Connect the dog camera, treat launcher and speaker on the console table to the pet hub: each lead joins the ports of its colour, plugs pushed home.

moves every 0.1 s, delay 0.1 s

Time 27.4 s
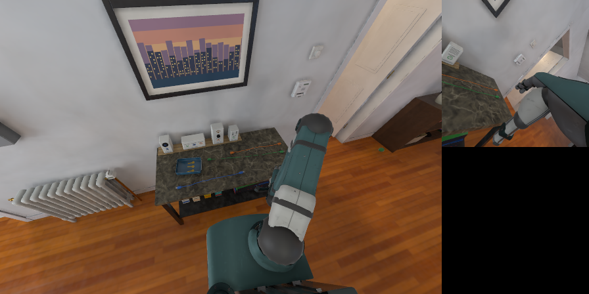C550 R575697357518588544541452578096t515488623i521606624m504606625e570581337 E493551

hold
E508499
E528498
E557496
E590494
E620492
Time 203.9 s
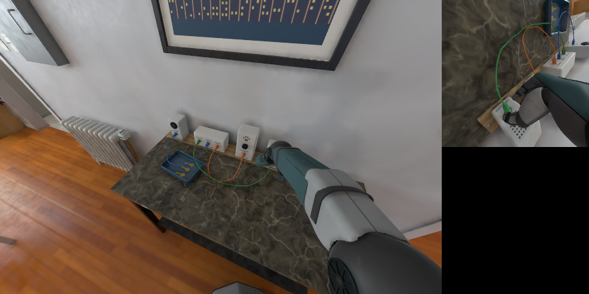C545 R556640360562572531424546546019t515522624i516571625m506543574e541553252 E575545

R505487491496517509500
R505488491496517509500
R506488491496518509500
R506487490496518509500
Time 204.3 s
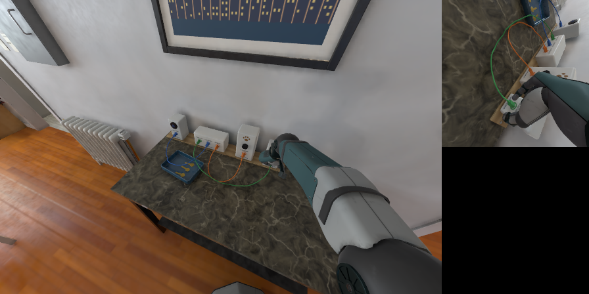C545 R558635356558580514430540560019t515522624i516571625m506543574e542552250 E575545

R506487490496517508500
R506487491497517508500
R506488491497518508500
R505488490496518507500
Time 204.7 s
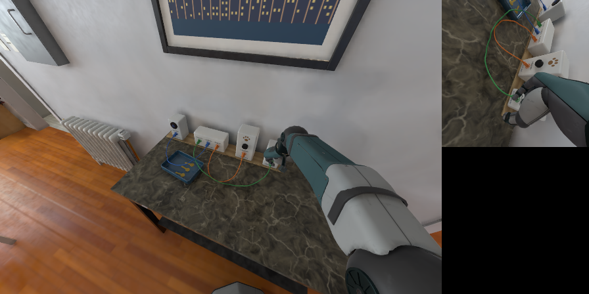C545 R560630351549587496443535574019t515522624i516571625m506543574e544551249 E575545

R506488490496518507500
R506488490497518507500
R506488490497518507500
R505489491497517506500
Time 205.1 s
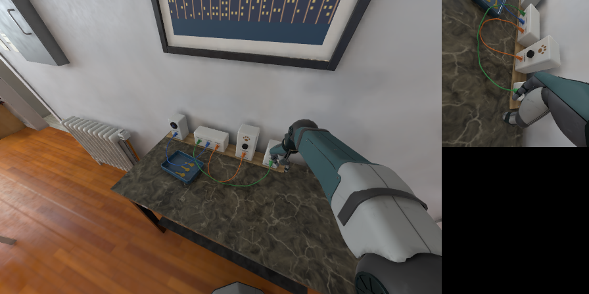C545 R561626347536591480460534585019t515522624i516571625m506543574e545550248 E575545

R505491492497515505500
R504493494498511504500
hold
R501499499
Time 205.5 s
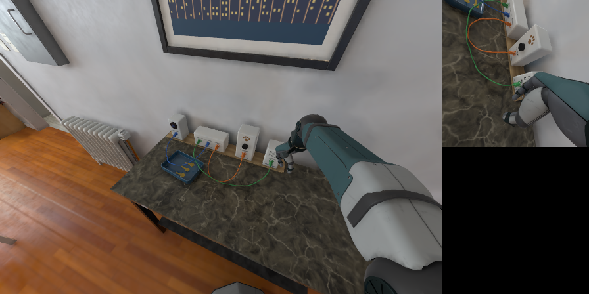C545 R563622343523593470478535591019t515522624i516571625m506543574e546550247 E575545

hold
hold
R489503507500497500500
R477506515501494499500
R466510523503491499500
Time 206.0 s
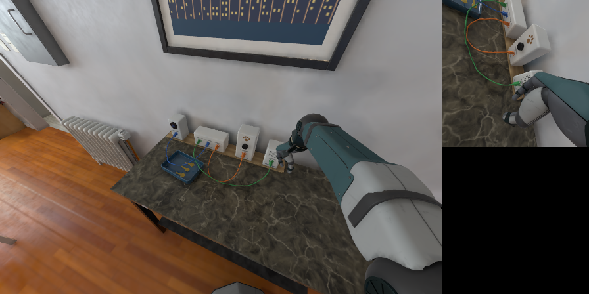C545 R560622345524592471475535590019t515522624i516571625m506543574e545551249 E575545

R460512527504490499500
R456513529504490499500
R455513530504490499500
R455512529504490499500
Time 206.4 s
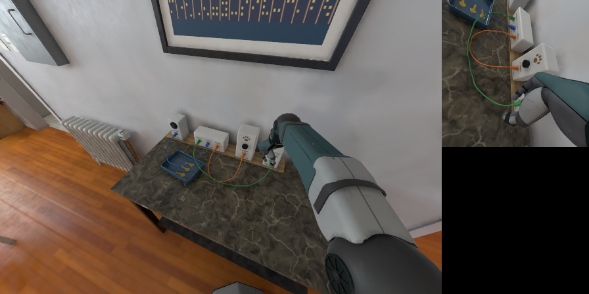C545 R544627356529593479463532588019t515522624i516571625m506543574e539558257 E575545

R455512529504490499500
R455513529504490499500
R456513528505491499500
R462511524504493500500
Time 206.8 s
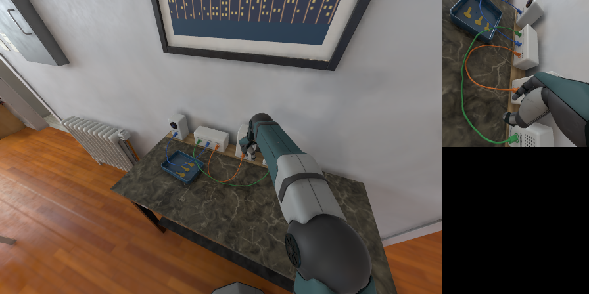C545 R528632367533594487453528583019t515522624i516571625m506543574e533566264 E575545

R470508519503494500500
R483504511
hold
R499499500
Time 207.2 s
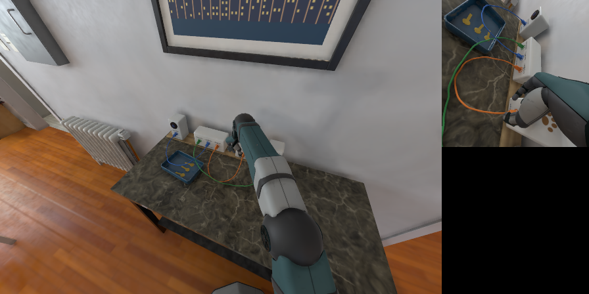C545 R516635375534594493446526580019t515522624i516571625m506543574e528576270 E575545

hold
hold
hold
hold
R494501502503495499500
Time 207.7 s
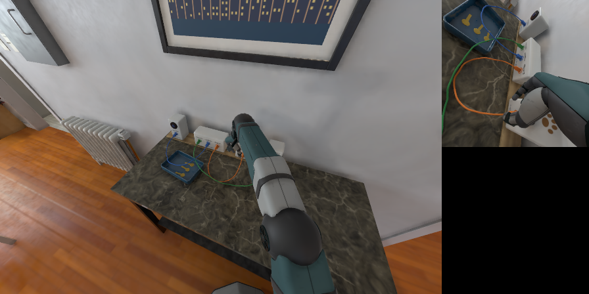C545 R516635375534594493446525580019t515522624i516571625m506543574e528576270 E575545

R488502505506491497500
R483502507507487496500
R481503507508486495500
R481504508508486495500
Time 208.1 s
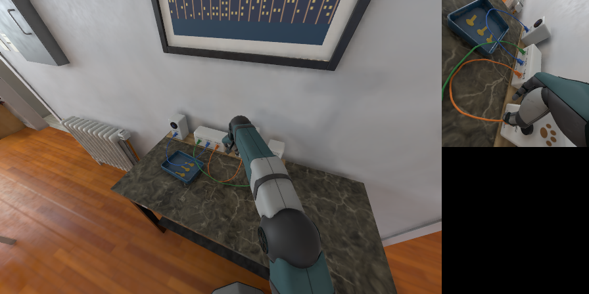C545 R512636378537593504438522575019t515522624i516571625m506543574e526575269 E575545

R480504507509486495500
R480504508509486494500
R480504508509486494500
R479504508509486494500
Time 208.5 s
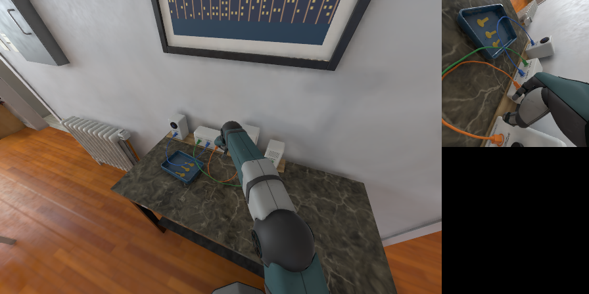C545 R504637382542588523425519564019t515522624i516571625m506543574e523574268 E575545

R479504507510487494500
R480503507510487494500
R480504507510487493500
R480505508510487493500
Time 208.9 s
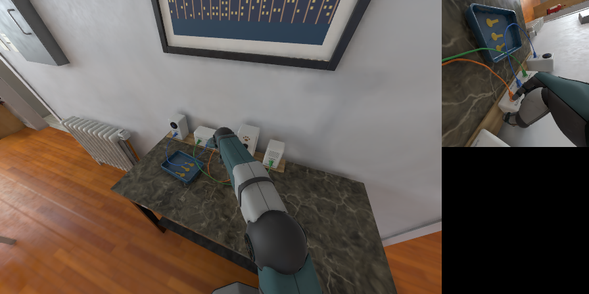C545 R495639386543580542416518551019t515522624i516571625m506543574e520574267 E575545

R480505509510488493500
R482508511510489493500
R486513513509491494500
R494515513506495496500
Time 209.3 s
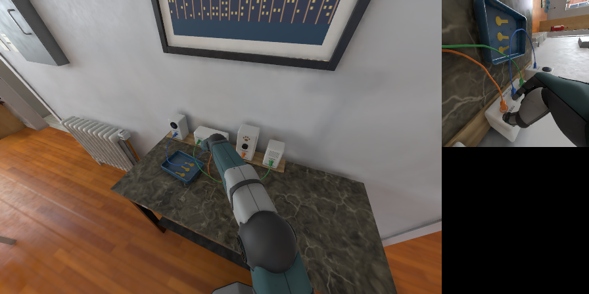C545 R487641391542568560410521538019t515522624i516571625m506543574e517576268 E575545

R501515512503498498500
R504513510
R505513509501501500500
R506512508
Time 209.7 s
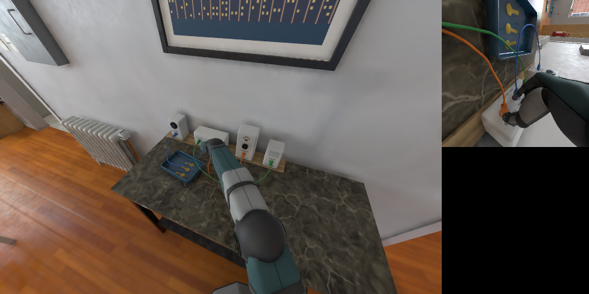C545 R487647396541563566409523535019t515522624i516571625m506543574e516583271 E575545

R506511508500501500500
R503507505
hold
hold
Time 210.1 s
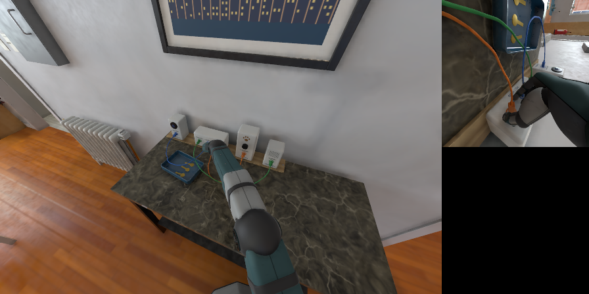C545 R489651399542563565410523537019t515522624i516571625m506543574e516589274 E575545

Rt500505500i500496500
hold
Rt500505500i500496500
Rt500504500i500496500
